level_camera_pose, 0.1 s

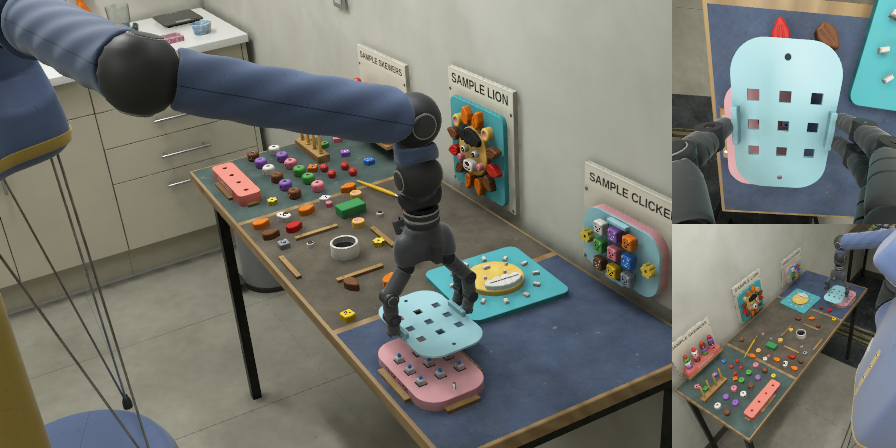R 67 848 1301, 0 100 0, 90 0 43, 118, tips 0 -72 177, 15 69 178, -15 69 178. Base. Camera 1735, -5 45 89, 99 11 0
R517712575500600500590500543118t500500500i500500500m500500500 B500500500

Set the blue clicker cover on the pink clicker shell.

R515712564500600500590500543103t500522501i500482501m500482501
